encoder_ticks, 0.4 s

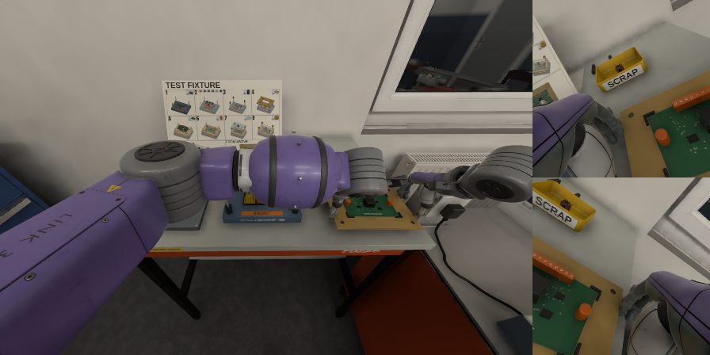R joints 129 82 -106 111 58 -54 49, 525 -392 35, 0 -4 -100, 99 -15 0, 55, tips 11 12 124, 22 82 125, 6 82 125, -10 40 66. L joints 116 -5 -92 85 46 -89 101, 527 -168 34, 0 -9 -100, -99 -15 1, 56, tips 10 -12 124, 23 -83 125, 6 -83 126, -10 -40 66. Torso joints 318. Base. Head 0 40. Camera 200 0 408, 76 0 -65, 0 -100 0
3511,2978,847,3309,2704,1439,2606,55,11,12,124,22,82,125,6,82,125,-10,40,66,3369,1992,1001,3010,2574,1034,3197,56,10,-12,124,23,-83,125,6,-83,126,-10,-40,66,318,0,0,2048,2048,2507

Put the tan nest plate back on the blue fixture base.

3594,2967,914,3332,2797,1312,2562,57,20,10,125,25,82,126,6,82,125,-10,40,66,3464,2017,1054,3045,2664,992,3173,57,20,-11,125,24,-82,125,6,-83,126,-10,-40,66,319,0,0,2048,2048,2507
